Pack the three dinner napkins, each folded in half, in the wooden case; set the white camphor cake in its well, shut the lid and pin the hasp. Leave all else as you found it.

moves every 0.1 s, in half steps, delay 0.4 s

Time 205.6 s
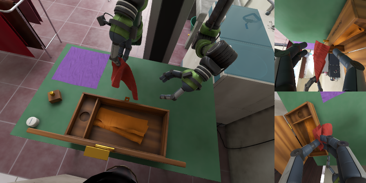C562 R488599331491597479544523587000t500492645i512506645m488505644e500625397 L534629322429570513482500402068t500543646i512457647m488458647e600635401

L449502473510540524500
L450504479509536523500
L452508489506528517500
L454512502504520511500
L460518515501512506500
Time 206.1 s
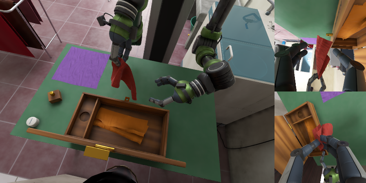C562 R488599331491597479544523587000t500492645i512506645m488505644e500625397 L525629318427558535458502409068t500543646i512457647m488458647e597632389

L462520523
L465522528
L465522528
L469520526
L474516523
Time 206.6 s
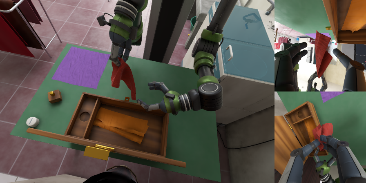C562 R488599331491597479544523587000t500492645i512506645m488505644e500625397 L514632316430547553440500420068t500543646i512457647m488458647e592627380

L483510515
hold
hold
hold
hold
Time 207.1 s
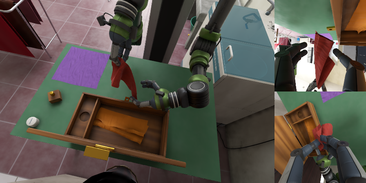C562 R488599331491597479544523587000t500492645i512506645m488505644e500625397 L507636321430547553440500420068t500543646i512457647m488458647e591629383

L499500503t500497500i500503500m500503500
Lt500489500i500511500m500512500
L498500504t500489500i500512500
L498500504t500488500i500512500m500512500
L497502507t500487500i500513500m500513500
Lt500487500i500513500m500513500
Lm500509500
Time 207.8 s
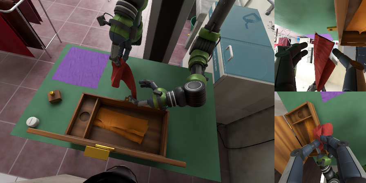C562 R488599331491597479544523587000t500492645i512506645m488505644e500625397 L507637322430547553440500420062t500540646i512461647m488461647e591629384

L499498503t500494498i500505498m500505498
Lt500496499i500504499m500504499
Lt500495498i500504499m500504499
Lt500491497i500507498m500507498
Lt500487495i500510497m500510497
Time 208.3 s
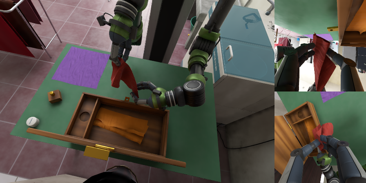C562 R488599331491597479544523587000t500492645i512506645m488505644e500625397 L506637322430547553440500420023t500520646i512480647m488480647e591629384

Lt500489496i500509497m500509497
Li500507498
Lt500499501i500502500m500502500
Lt500502502i500499501m500499501
Lt500504503i500498502m500498502
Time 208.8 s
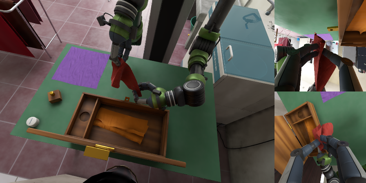C562 R488599331491597479544523587000t500492645i512506645m488505644e500625397 L506637322430547553440500420002t500508641i512489644m488489644e591629384

Li500498502m500497502
Lt500504502
Li500499501
Lt500502501m500499501
Lm500499501
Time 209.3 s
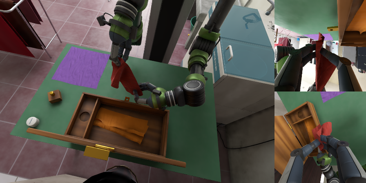C562 R488599331491597479544523587000t500492645i512506645m488505644e500625397 L506637322430547553440500420000t500508643i512491645m488491645e591629384

Lt500501501i500499501
Li500499500
hold
Lt500496500i500505499m500506499
Lt500494499i500507498m500507498
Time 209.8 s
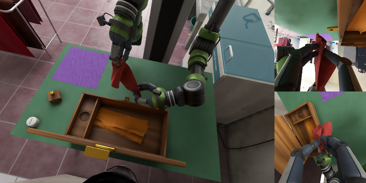C562 R488599331491597479544523587000t500492645i512506645m488505644e500625397 L506637322430547553440500420005t500511645i512489646m488488646e591629384

hold
hold
Lm500502499
hold
hold
